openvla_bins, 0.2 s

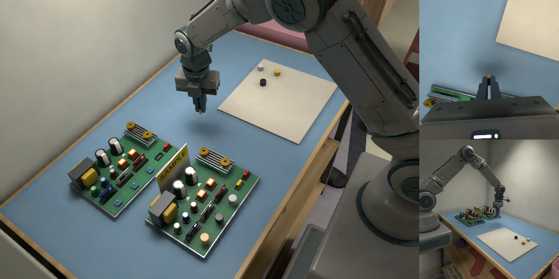R -25 -93 986, 7 65 76, 97 14 -20, 6. Base. Camera 774, -6 -65 -76

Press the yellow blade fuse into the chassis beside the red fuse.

100 152 113 129 142 144 0 128 128 128
